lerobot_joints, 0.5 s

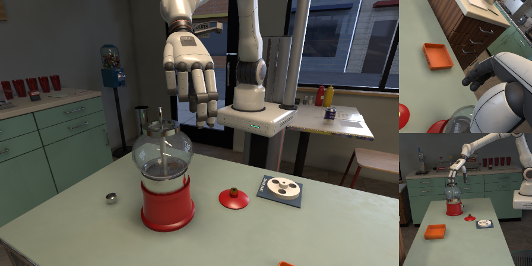R joints -4 11 102 26 56 -88, 623 160 294, 1 2 -100, 58 81 3, 108, tips 21 1 177, 34 131 178, 9 131 178, -14 57 94, -30 55 85. Torso joints 589. Base. Camera 1019 505 450, -70 -61 -38, -65 76 -1
{"j1.pos": -3.8, "j2.pos": 11.1, "j3.pos": 102.2, "j4.pos": 25.8, "j5.pos": 55.8, "j6.pos": -88.2, "grip.pos": 79, "thumb_x.pos": 20.9, "thumb_y.pos": 1.4, "thumb_z.pos": 176.7, "index_x.pos": 33.7, "index_y.pos": 130.8, "index_z.pos": 178.2, "middle_x.pos": 9.0, "middle_y.pos": 131.1, "middle_z.pos": 178.0, "ring_x.pos": -13.7, "ring_y.pos": 56.7, "ring_z.pos": 94.0, "little_x.pos": -29.9, "little_y.pos": 55.4, "little_z.pos": 84.7, "t1.pos": 588.6, "forward.pos": 0.0, "left.pos": 0.0, "turn_left.pos": 0.0}

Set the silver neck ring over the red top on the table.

{"j1.pos": -0.7, "j2.pos": 16.3, "j3.pos": 91.4, "j4.pos": 19.2, "j5.pos": 55.3, "j6.pos": -74.6, "grip.pos": 79, "thumb_x.pos": 20.9, "thumb_y.pos": 1.5, "thumb_z.pos": 176.8, "index_x.pos": 33.7, "index_y.pos": 131.0, "index_z.pos": 178.2, "middle_x.pos": 9.0, "middle_y.pos": 131.3, "middle_z.pos": 178.0, "ring_x.pos": -13.8, "ring_y.pos": 56.7, "ring_z.pos": 94.1, "little_x.pos": -29.5, "little_y.pos": 55.4, "little_z.pos": 84.7, "t1.pos": 588.6, "forward.pos": 0.0, "left.pos": 0.0, "turn_left.pos": 0.0}
